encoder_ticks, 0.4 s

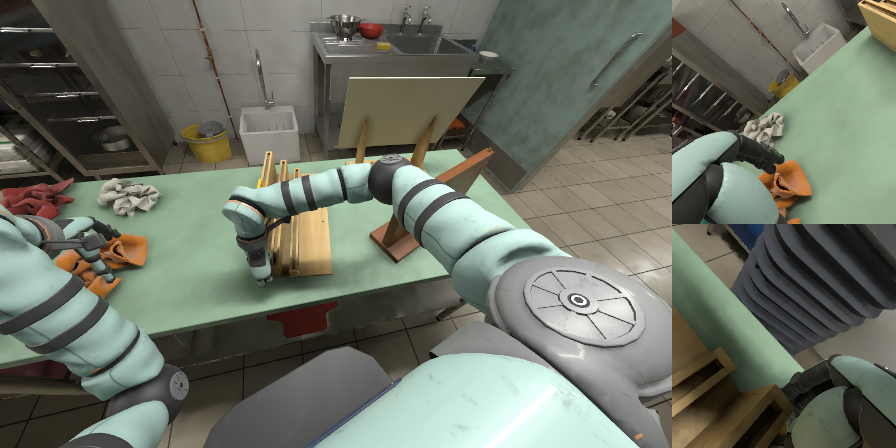R joints 76 32 -79 88 -112 90 60, 425 -34 38, 31 -6 -95, -90 32 -31, 14, tips 13 25 104, 20 51 105, 5 52 105. L joints 42 -7 13 123 62 -164 66, 486 200 206, -1 0 -100, -100 0 1, 81, tips 13 10 103, 18 -89 104, 3 -90 105. Torso joints 255. Base. Head -29 46. Camera 122 -39 575, 53 -33 -78, -48 -88 5
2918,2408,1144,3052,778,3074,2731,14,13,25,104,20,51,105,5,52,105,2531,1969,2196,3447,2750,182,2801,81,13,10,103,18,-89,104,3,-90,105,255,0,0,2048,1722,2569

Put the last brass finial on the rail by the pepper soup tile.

2956,2435,1179,3095,790,3131,2732,0,14,36,101,19,45,103,5,44,102,2532,1968,2197,3447,2750,180,2802,81,13,10,103,18,-89,104,3,-90,105,255,0,0,2048,1723,2569
